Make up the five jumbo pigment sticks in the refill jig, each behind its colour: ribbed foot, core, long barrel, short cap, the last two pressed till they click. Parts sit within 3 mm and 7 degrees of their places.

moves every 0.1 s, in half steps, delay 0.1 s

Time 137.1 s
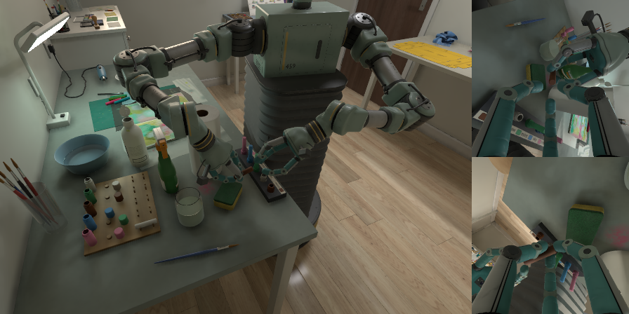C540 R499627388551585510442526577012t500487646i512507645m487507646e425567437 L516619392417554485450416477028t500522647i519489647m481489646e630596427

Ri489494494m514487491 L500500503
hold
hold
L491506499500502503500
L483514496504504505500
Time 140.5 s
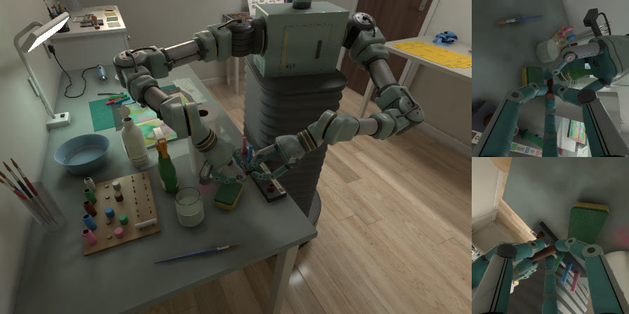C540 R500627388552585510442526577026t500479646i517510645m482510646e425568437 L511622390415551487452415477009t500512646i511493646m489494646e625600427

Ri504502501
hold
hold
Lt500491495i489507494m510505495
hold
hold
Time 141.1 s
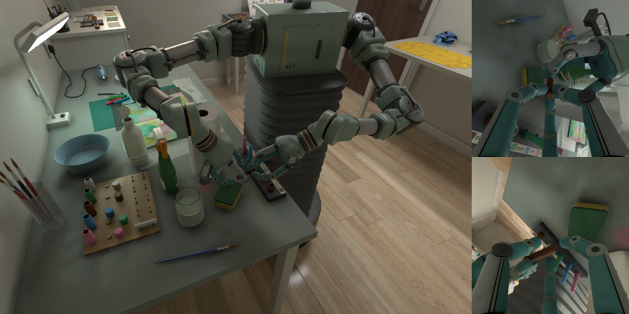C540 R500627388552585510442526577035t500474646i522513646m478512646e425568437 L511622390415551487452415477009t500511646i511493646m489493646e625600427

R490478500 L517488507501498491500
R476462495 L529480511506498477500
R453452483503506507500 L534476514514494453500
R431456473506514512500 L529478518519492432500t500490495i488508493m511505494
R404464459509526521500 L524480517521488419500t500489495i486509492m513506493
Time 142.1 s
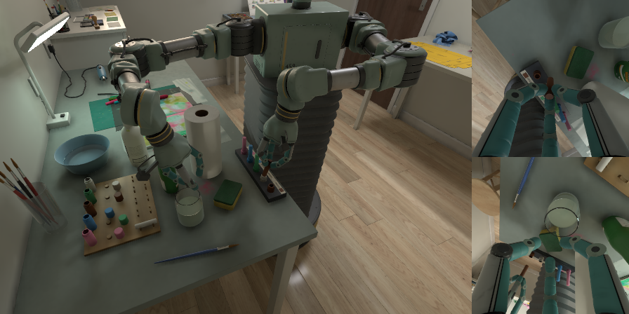C540 R466619374530595506469504595035t500474646i522513646m478512646e424561438 L523619396486599498412486455008t500511646i511493646m490493646e602557417

R385548465504552540500 L521514512504496478500t500490495i486509492m512507493
R397564468500548537500 Lt500491496i488508494m510505495
R417578478498540530500
R440582487496532522500
R465576494498520513500 Lt500491495
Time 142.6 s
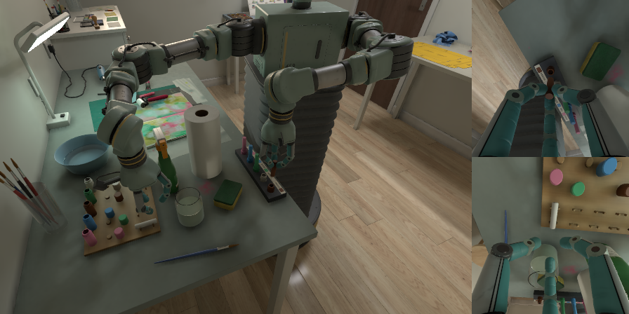C540 R441633366505600502506498600035t500474646i522513646m478512646e426563435 L527622397500600500412500452009t500511646i511493647m489493646e593552418

R482562497497510508500
R496536499
R502514501499502502500
hold
R502496504
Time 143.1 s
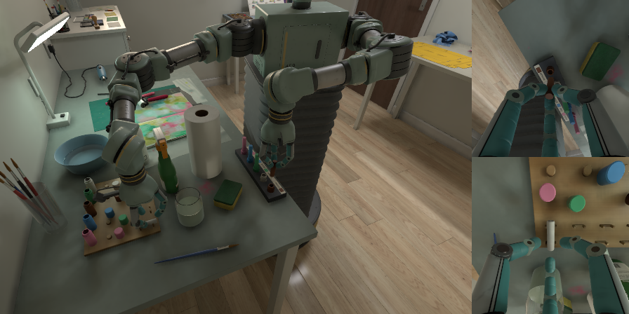C540 R437644365500600500514500599035t500474646i522513646m478512646e427568434 L526622397500600500412500452009t500511646i511493647m489493646e593552418

hold
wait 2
L500520503495500497500
L501540506490498493500
L501550513477498494500
L503544517468500499500i488507492
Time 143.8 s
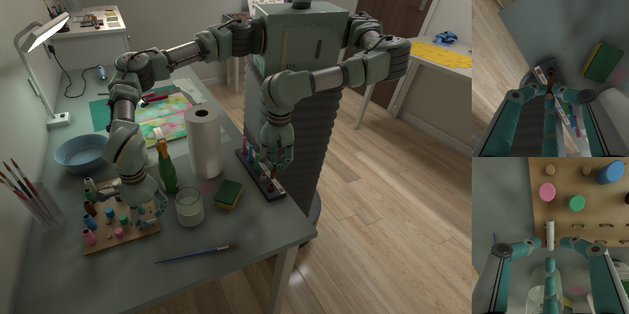C540 R437644365500600500514500599035t500474646i522513646m478512646e427568434 L526627397503600496412501452009t500511646i511493647m489493646e592554418

L503530520470500503500
L504518515480500503500
L503508512
L501504508
L500500500511500498500
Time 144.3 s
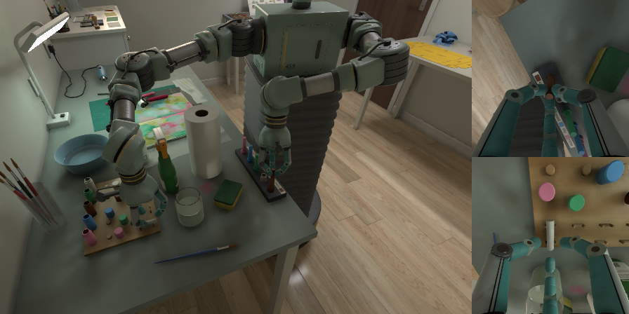C540 R437644365500600500514500599035t500474646i522513646m478512646e427568434 L527633400502598480413492452009t500511646i511492646m489493646e593556418

L500498490522500496500
L500498483530500497500
L501502481531500498500
L501506488
L500506497
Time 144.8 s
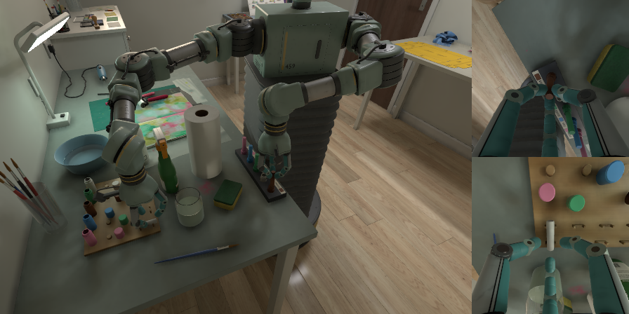C540 R437644365500600500514500599035t500474646i522513646m478512646e427568434 L526633397504600496412502452009t500511646i511492646m489493646e590558418

L502504504
L503500502500500500500
Li488507493m511504494
hold
hold
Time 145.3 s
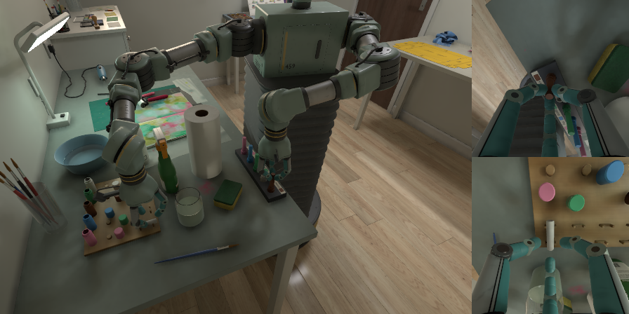C540 R437644365500600500514500599035t500474646i522513646m478512646e427568434 L526635397504600500412504452009t500511646i511492646m489492646e589559418

hold
Lt500495498i494504497m505502498
Lt500501500i500501500m500501500
Lt500502500i501499500m499499500
Lt500503500i502499500m498499500
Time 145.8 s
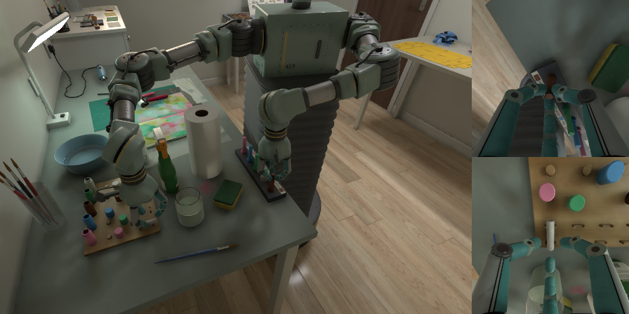C540 R437644365500600500514500599035t500474646i522513646m478512646e427568434 L526635397504600500412504452010t500511646i512492647m489492647e589559418

Lt500503500i503498500m497498500
Lt500508500i506497500m494496500
Lm494498500
Li504499500
Lt500502500
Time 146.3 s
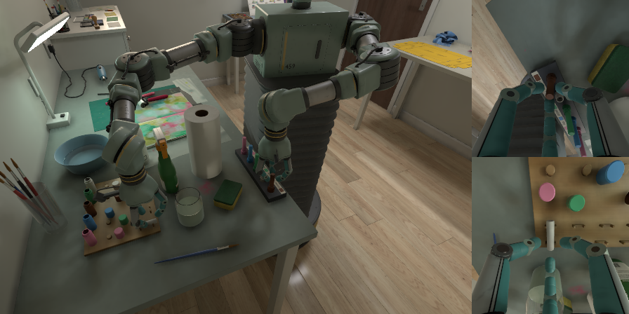C540 R437644365500600500514500599035t500474646i522513646m478512646e427568434 L526635397504600500412504452024t500520646i517489647m483489647e589559418

hold
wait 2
R505506503499498502500
R508518506
R507526507
R504526505
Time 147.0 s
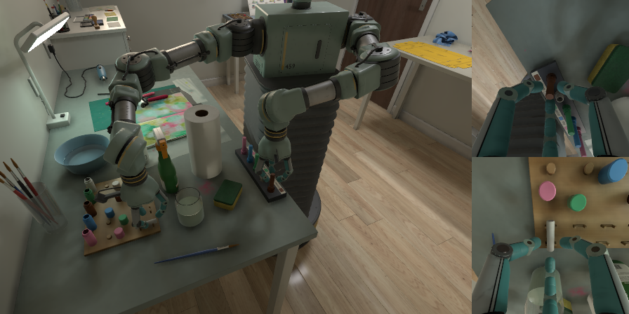C540 R437645366500600500513500599035t500474646i522513646m478512646e427569434 L526635397504600500412504452027t500521646i519489647m481489647e589559418

R500520503
R502514501
R502506501
hold
hold
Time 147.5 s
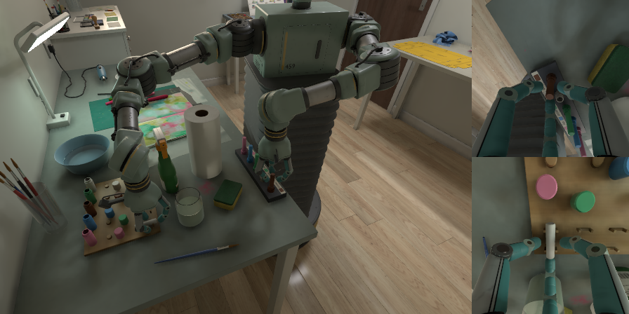C540 R438651366500600500513500599035t500474646i522513646m478512646e428571433 L526635397504600500412504452027t500521646i519489647m481489647e589559418

Rt500504500i497498500m503499500
Rt500505500i496498500m504498500
Ri496498500
Rt500505500i496498500m504498500
Rt500505500i496498500m504498500
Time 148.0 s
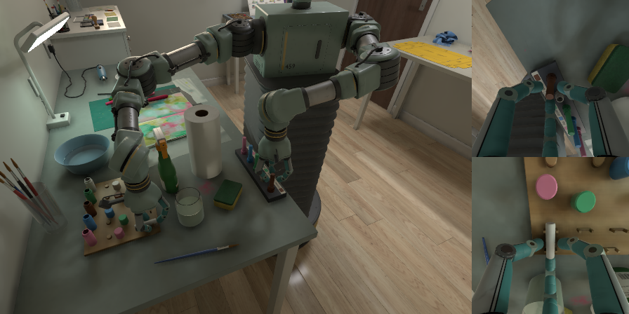C540 R438651366500600500513500599027t500479646i519511646m481511646e428571433 L526635397504600500412504452027t500521646i519489647m481489647e589559418

Ri496497500m504498500
Rt500505500i496497500m504498500
Rt500505500i496497500m504498500
Rt500505500i496498500m504498500
Rt500503499i496498498m504498498
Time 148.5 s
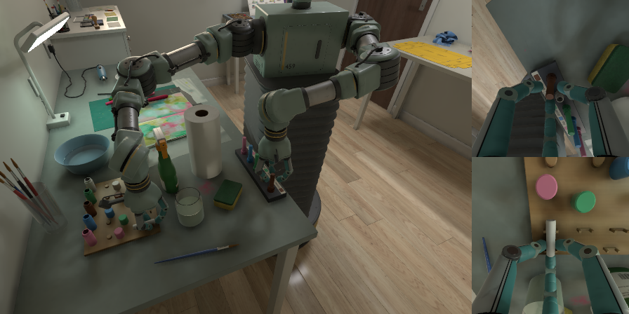C540 R438651366500600500513500599016t500485647i514508647m485509647e428571433 L526635397504600500412504452027t500521646i519489647m481489647e589559418

Rt500507496i489494494m510494494
Rt500512493i484490490m515491490
Rt500512493i484490490m515491491
Rm513492492
R502496504i486490491
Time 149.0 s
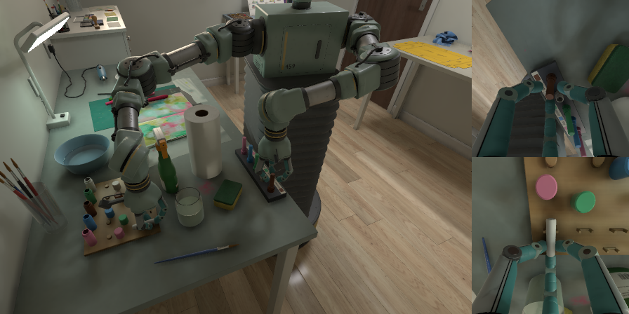C540 R437651366500600500513500599012t500487646i512508646m488507645e428571433 L526635397504600500412504452027t500521646i519489647m481489647e589559418

hold
hold
hold
R503472502500496500500 L500476503499502504500
R507446500500488497500 L502456501497502515500
R518416496500462493500 L498446499493508541500e590510488
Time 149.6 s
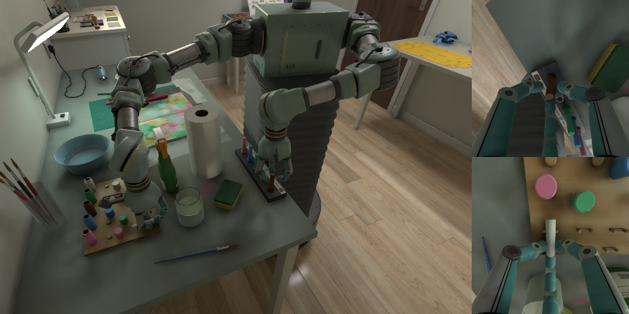C540 R438650366500600500512500599012t500487646i512508646m488507645e428571433 L526634397504600500412503452027t500521646i519489647m481489647e590559418

R529400491499434487500 L498452496487512570500e640554490
R542398486497412483500 L497460493483514586500
R549404486497404480500 L494468491479514591500
R553418491494400481500 L484474491476514591500
R554426497491400479500i486489491m512493494 L477476488476512589500
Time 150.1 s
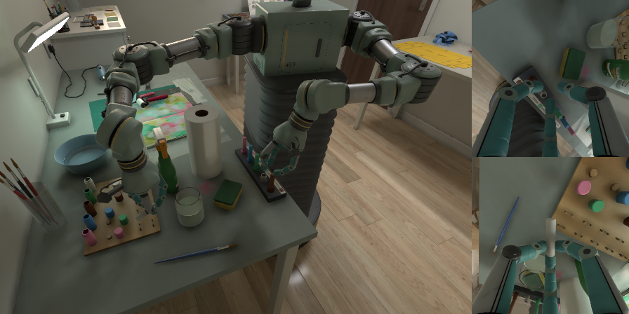C540 R445629363510600501461503592012t500487646i512508646m488507645e428562432 L524624395454588491420454462027t500521646i519489647m481489647e619571418

R559440508486400478500 L469480488480508569500
R565454519482400477500 L465486490485504548500
R567476533479402478500 L472492495
R567496543477402476500 L486496500497500510500
R567510548476404475500
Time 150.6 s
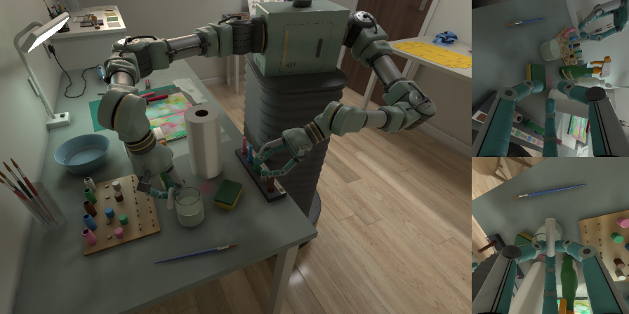C540 R459617365525597504409522535012t500486646i512507646m488507645e428558432 L516619392417554485450417476027t500521646i519489647m481489647e630595427

R567516551473404476500
R569518552469406475500
R572520551466408476500
R577520550463410473500
R582520551461410472500
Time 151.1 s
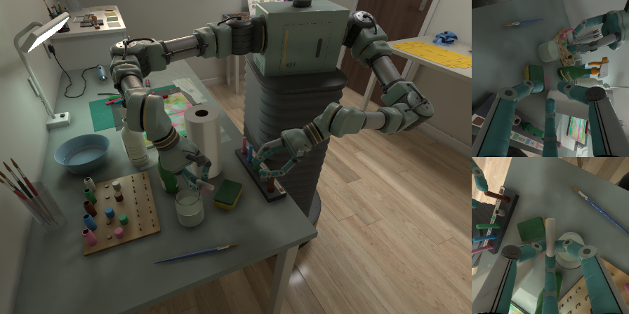C540 R475621377539592507418538457012t500486646i512507646m488507645e424561437 L515619392416553485451416476027t500521646i519489647m481489647e629596427

R588520548460416474500i487488491
R591518545463426476500
R582516537473448483500e510514485
R567514526484470488500e514510480
R540508516493488495500e512506484
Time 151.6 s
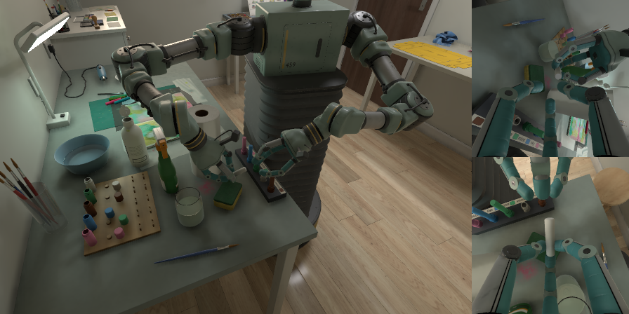C540 R497626388551585510471528408012t500486646i513507646m489507645e425566437 L515619392417553485451416476027t500521646i519489647m481489647e629596427

Re507504490
R502498504
hold
hold
L492504504493498503500
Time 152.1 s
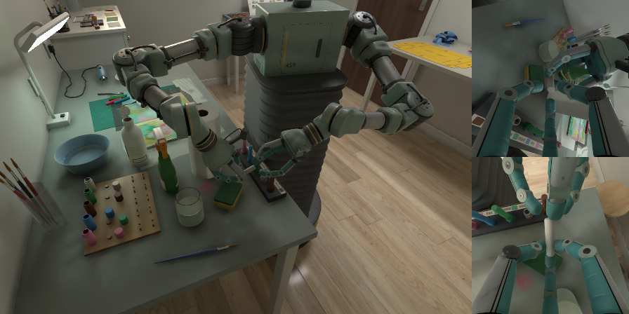C540 R500627389552585510474527407012t500486646i513506646m489507645e425566437 L515619392417553485451416476027t500521646i519489647m481489647e629596427

R503498502 L484510506489496505500
Rt500513493m510493494 L477514505
L480510500496498502500
L488506499
L496502502
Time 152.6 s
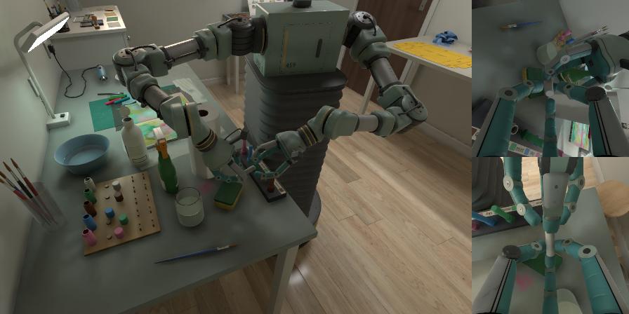C540 R500628389552585510474527407012t500486646i513507646m488507645e425566437 L511622391416550481453414479027t500521646i519489647m481489647e626600428

hold
Lt500496500i496503500m504502500
Li495503500
Lt500496500m504503500
Lt500496500i495503500m504503500
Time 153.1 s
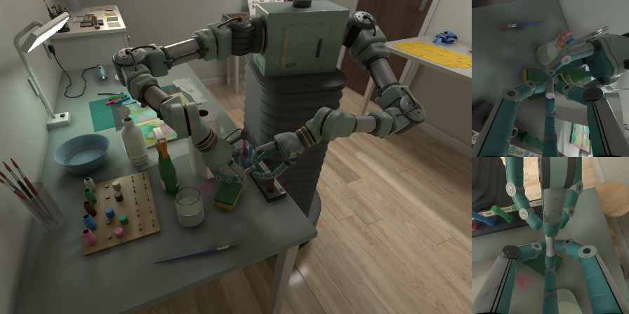C540 R500628389552585510474527407012t500486646i513507646m488507645e425566437 L511622391416550481453414479020t500518646i515491647m484491647e626600428

Lt500496500i495503500m504503500
Lt500496500i495503500m505502500
Lt500496500i499501499m505502500
Lt500499500i497501499m502501499
Lt500495498i491505495m507504496
Lt500492495i485508492m511507492
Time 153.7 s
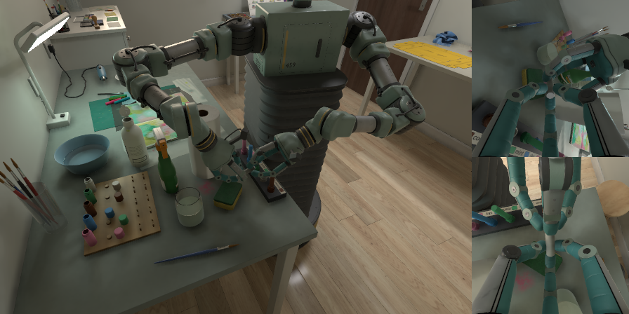C540 R500628389552585510474527407012t500486646i513506646m488507645e425566437 L511622391416550481453414479011t500514647i512493647m488493647e626600428

Li486508492m512507493
Li487507493
Rt501513493m509493495 Li488507493m511506494
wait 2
Rt500507497i493494496m505496498
Rt500501500i499500500m501500500
Rt500499500i501501500m499501500
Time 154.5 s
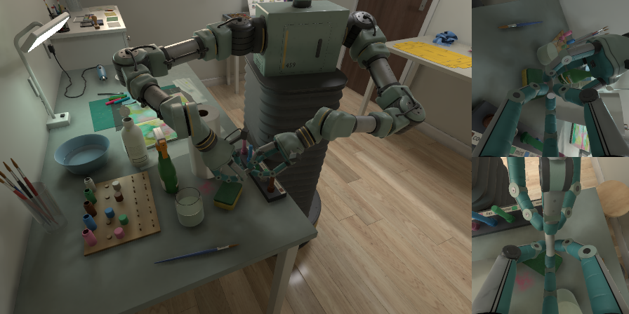C540 R500627389552585510474527407013t500485646i513507646m488507646e425566437 L511622391416551481453414479009t500513646i511494647m489494646e626600428

Rt500498500i502501500m498501500
Rt500496499i503501499m497502499
Rt500492500i507504500m493504500
Rt500491500i507505500m492504500
Rm493504501
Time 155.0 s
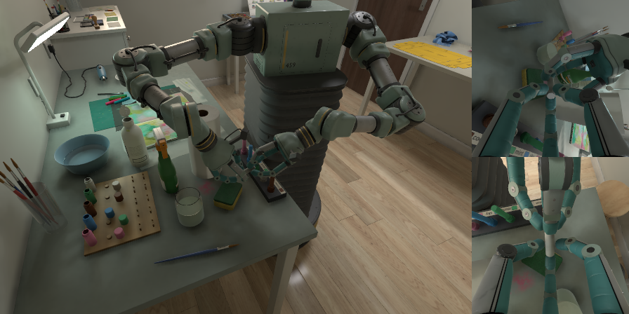C540 R500628389552585510474527407025t500479646i518510646m483510646e425566437 L511622391416550481453414479009t500513646i510494647m489494646e626600428

hold
hold
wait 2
R488478499 L517488510501500491500
R471462492 L529478518505498479500
R443456474504510505500 L532472530514498453500
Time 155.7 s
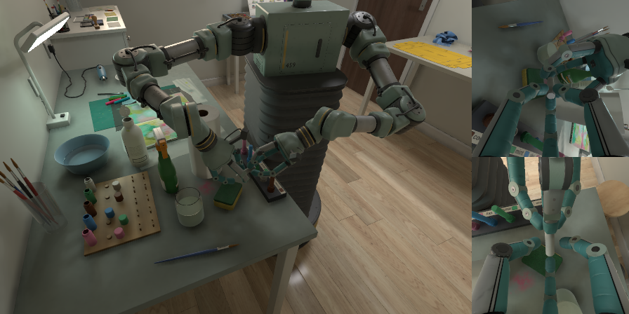C540 R500627389552585510474527407035t500474646i522513646m478513646e425566437 L512622392417552481452415479009t500513646i510494647m489494646e626599428

R418464456511520513500 L525474537520496431500t500491496i488508493m512505494
R392474448516532519500t500504499i496498499m504497499 L518480540523494416500t500490495i486509491m513506492
R376482446520542524500t500502500i499499500m501499500 L514488539525492410500t500489494i484510490m515507491
R364488457522552528500t500504499i495497498m505497498 L511492543525490410500t500488494m515508491
R360494469522558531500t500499501i501501501m499501501 L511496547523492413500
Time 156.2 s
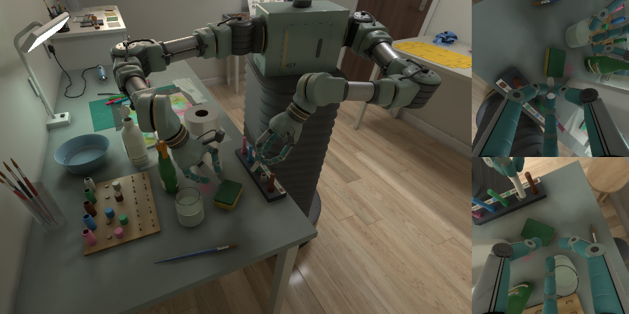C540 R479620379545589509455531416031t500476646i520512646m480511646e424562438 L518619399455589490418454466009t500513646i511495647m489494646e614568417

R357500486519562531500t500499501i501501501m499501501 L511508547515494434500
R357506501518566533500 L511518543509496460500
R358512516516570533500 L511516525t500490495i486508491m513507493
R361516526513570534500 Lt500492496i488507493m510505494
R363520537510572534500
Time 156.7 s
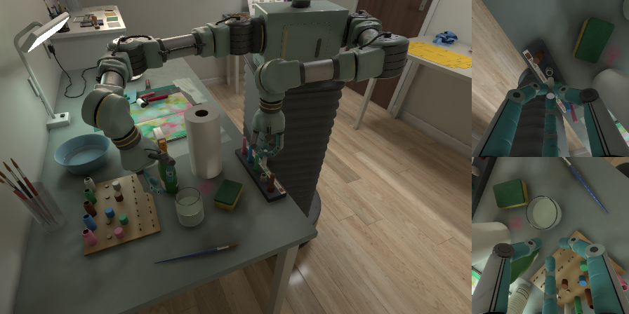C540 R445621375526596506414526455032t500476647i521512647m480512647e421560442 L521621409500600500409500459008t500513646i511494647m489494646e591552418

R364522545506570533500 L500498503500500500500
R366524554502570531500 L499498504
R368524558499566529500
R371524563499562526500
R377524562497556525500
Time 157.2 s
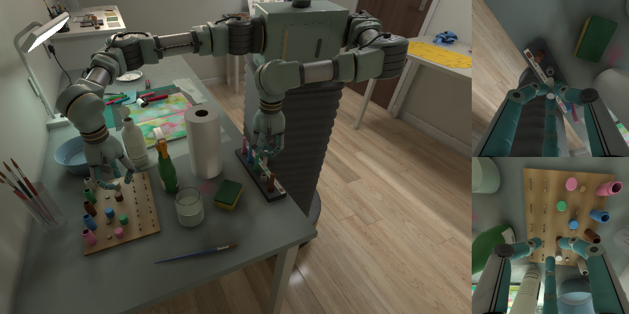C540 R411627385503600502401503511032t500476647i521512647m479512647e415560454 L521622409500600500409500459009t500513646i510494647m489494646e591552418

R386522556495548521500
R401522549494538515500
R420522539496524509500
R443520528498512506500
R468512517
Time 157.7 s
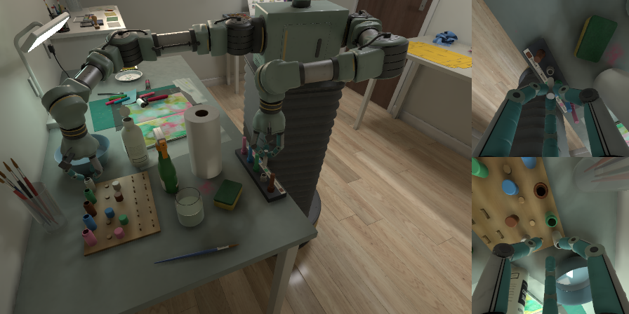C540 R385634397489599500412491546032t500476647i521512647m479512647e412561463 L521622409500600500409500459009t500513646i510494647m489494646e591552418

hold
hold
hold
hold
hold
L502520504494500501500
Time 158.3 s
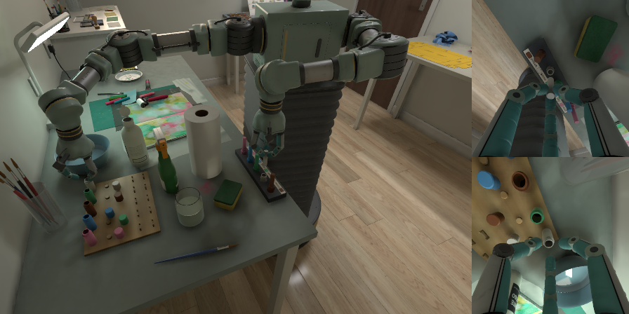C540 R381636398488599500413489547032t500476647i521512647m479512647e412561464 L521622409500600500409500459009t500513646i510494647m489494646e591552418

L503542507487500501500
L505554513474500501500
L504544518467500501500
L502530518470500503500
L500518514480500503500
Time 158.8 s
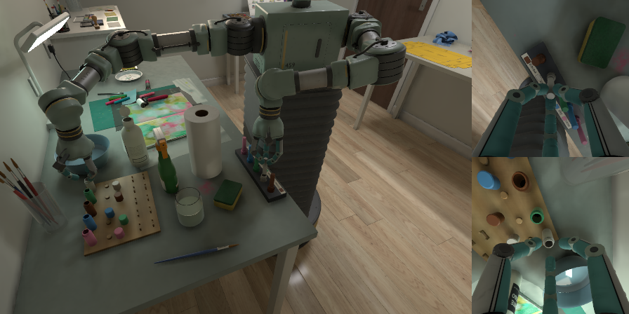C540 R381636398488599500413489547032t500476647i521512647m479512647e412561464 L522631411499598482409492459009t500513646i510494647m489494646e591556418

L502510511
L503504510
L502500501510500500500
L501498491521500498500
L500498483530500497500
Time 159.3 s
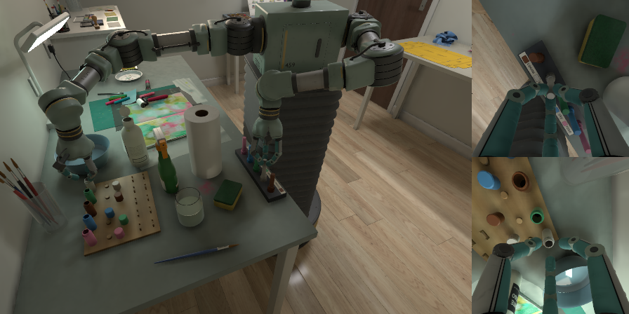C540 R381636398488599500413489547032t500476647i521512647m479512647e412561463 L522633412499598482409491459009t500513646i510494647m489494646e590557418

L500500480531500498500
L499504487521500498500
L501508496
hold
hold
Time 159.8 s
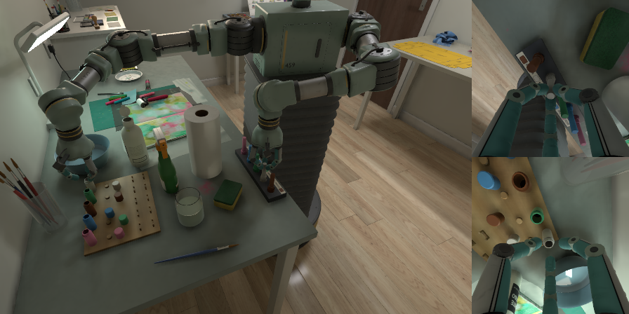C540 R381636398488599500413489547032t500476647i521512647m479512647e412561463 L521635409501600499409500458009t500513646i510494647m489494646e590560418

hold
hold
Lt500496498i494504497m505503498
Lt500501500i499500500m501500500
Lt500501500i501499500m499499500
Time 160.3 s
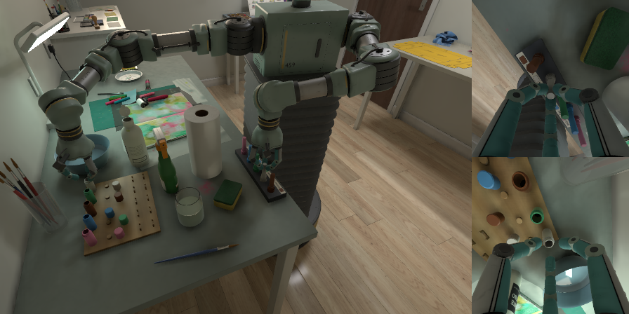C540 R381636398488599500413489547032t500476647i521512647m479512647e412561463 L521635409500600499409500458010t500513646i511494647m489494646e589560418

Lt500502500i502499500m498498500
Lt500503500i503498500m497498500
Lt500507500i508496499m494496500
Li507496499
Li505497500
hold
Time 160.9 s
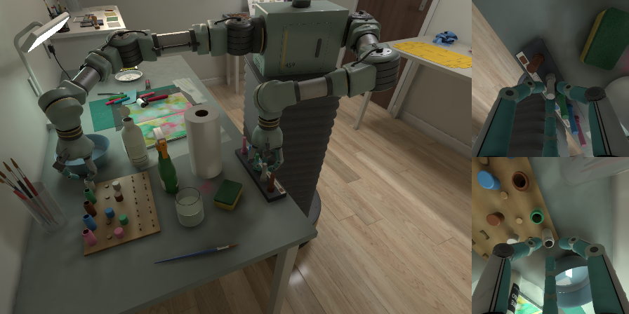C540 R381636398488599500413489547032t500476647i521512647m479512647e412561463 L521635409501600498409500458025t500521646i518490646m483490646e590560418

hold
hold
Lt500500501
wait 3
R500508503
R502522504
R503532502
R503532502
